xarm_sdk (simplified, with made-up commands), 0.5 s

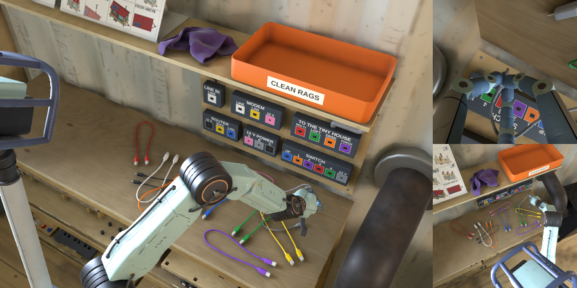R 628 -320 111, 78 -16 -61, 17 98 -5, 4, tips 0 -12 147, 4 2 143, -9 9 147. Base. Camera -347 -514 1298, 61 37 -70, 51 -86 0
arm.set_servo_cartesian([627.6, -320.4, 110.9, -175.1, 52.4, 174.2])
arm.set_gripper_position(23)
arm.move_thumb(0.0, -12.0, 147.0)
arm.move_index(4.2, 2.2, 143.2)
arm.move_middle(-8.8, 9.5, 146.9)
base.move(0.0, 0.0, 0.0)

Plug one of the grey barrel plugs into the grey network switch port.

arm.set_servo_cartesian([629.9, -330.0, 119.6, -217.0, 53.5, 125.0])
arm.set_gripper_position(0)
arm.move_thumb(0.0, -3.6, 142.9)
arm.move_index(1.9, 0.9, 142.5)
arm.move_middle(-0.6, 0.0, 141.6)
